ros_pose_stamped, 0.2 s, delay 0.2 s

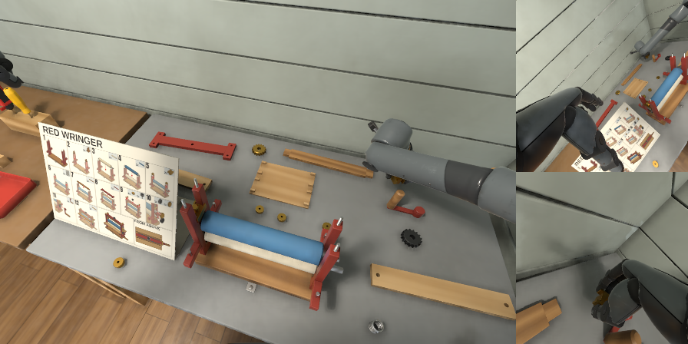R 624 -443 71, 0 -1 -100, 14 -99 1, 22, tips 17 27 123, 25 65 125, 6 66 124, -14 65 122. L 370 349 525, 1 -1 -100, -82 57 -1, 96, tips 17 13 122, 29 -106 123, 6 -107 125, -18 -107 121. Base. Head 0 50. Camera 127 0 686, 64 0 -77, 0 -100 0
right_pose: {position: {x: 0.6242, y: -0.4426, z: 0.0705}, orientation: {x: 0.997, y: 0.072, z: 0.000, w: 0.005}}
right_gripper: {position: 0.0224}
right_thumb: {thumb_x: 0.0166, thumb_y: 0.0267, thumb_z: 0.1234}
right_index: {index_x: 0.0252, index_y: 0.0655, index_z: 0.1249}
right_middle: {middle_x: 0.0056, middle_y: 0.0656, middle_z: 0.1242}
right_ring: {ring_x: -0.0142, ring_y: 0.0649, ring_z: 0.1215}
left_pose: {position: {x: 0.3701, y: 0.3491, z: 0.5246}, orientation: {x: -0.463, y: 0.886, z: -0.004, w: 0.001}}
left_gripper: {position: 0.0960}
left_thumb: {thumb_x: 0.0169, thumb_y: 0.0127, thumb_z: 0.1220}
left_index: {index_x: 0.0291, index_y: -0.1060, index_z: 0.1235}
left_middle: {middle_x: 0.0056, middle_y: -0.1069, middle_z: 0.1246}
left_ring: {ring_x: -0.0180, ring_y: -0.1070, ring_z: 0.1210}
base: {forward: 0.0000, left: 0.0000, turn_left: 0.000}
head: {pan: -0.002, tilt: 0.881}

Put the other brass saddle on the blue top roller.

right_pose: {position: {x: 0.6243, y: -0.4423, z: 0.1111}, orientation: {x: 0.995, y: 0.098, z: 0.000, w: 0.005}}
right_gripper: {position: 0.0079}
right_thumb: {thumb_x: 0.0188, thumb_y: 0.0506, thumb_z: 0.1151}
right_index: {index_x: 0.0242, index_y: 0.0508, index_z: 0.1200}
right_middle: {middle_x: 0.0056, middle_y: 0.0594, middle_z: 0.1221}
right_ring: {ring_x: -0.0141, ring_y: 0.0611, ring_z: 0.1203}
left_pose: {position: {x: 0.3698, y: 0.3494, z: 0.5245}, orientation: {x: -0.463, y: 0.886, z: -0.005, w: 0.002}}
base: {forward: 0.0001, left: 0.0000, turn_left: 0.000}
